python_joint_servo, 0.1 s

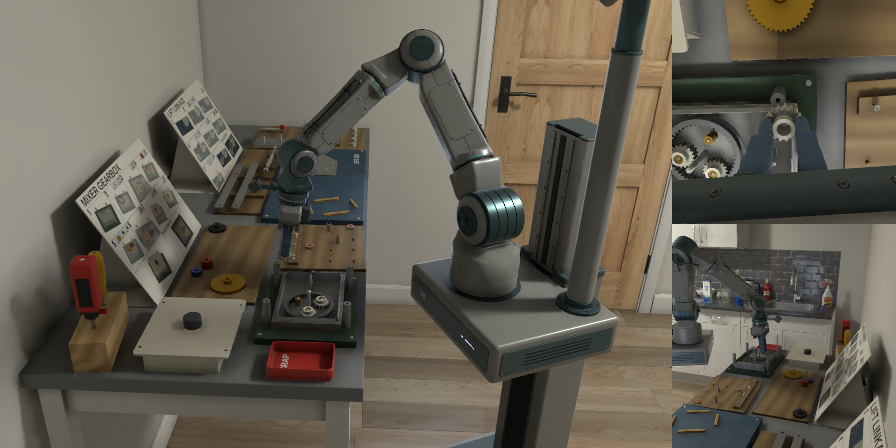R joints -95 -39 -116 120 -52 44 31, 433 -254 115, 13 -5 -99, -35 -94 0, 20. Torso joints 558. Base. Camera 823 1069 842, -33 -84 -44, -93 36 1
arm.servo_j([-1.653, -0.676, -2.019, 2.096, -0.901, 0.776, 0.533])
arm.gripper.move(0.020)
torso.move(0.558)
base.move(0.000, 0.000, 0.000)

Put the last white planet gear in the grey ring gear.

arm.servo_j([-1.718, -0.598, -2.007, 2.204, -0.916, 0.692, 0.692])
arm.gripper.move(0.000)
